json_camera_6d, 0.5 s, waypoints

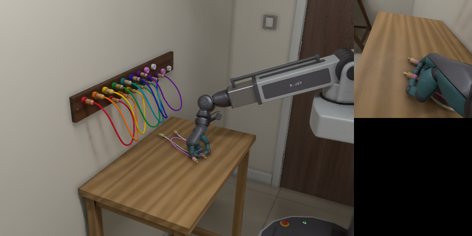R 106 166 1538, 33 93 17, -83 37 -41, 0, tips 17 34 104, 19 59 103, 7 35 83, -8 30 75, -17 31 67. Base. Camera 784, 1 -91 -42
{"arm": {"position": [0.106, 0.166, 1.538], "rotation": [0.439, 0.003, -0.898, -0.834, 0.372, -0.407], "gripper": 0.000, "thumb": [0.017, 0.034, 0.104], "index": [0.019, 0.059, 0.103], "middle": [0.007, 0.035, 0.083], "ring": [-0.008, 0.030, 0.075], "little": [-0.017, 0.031, 0.067]}, "base": [0.000, 0.000, 0.000]}

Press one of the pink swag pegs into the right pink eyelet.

{"arm": {"position": [0.106, 0.139, 1.526], "rotation": [0.417, 0.007, -0.909, -0.848, 0.364, -0.386], "gripper": 0.000, "thumb": [0.022, 0.062, 0.084], "index": [0.025, 0.035, 0.082], "middle": [0.007, 0.032, 0.075], "ring": [-0.008, 0.028, 0.068], "little": [-0.015, 0.031, 0.060]}, "base": [0.000, 0.000, 0.000]}
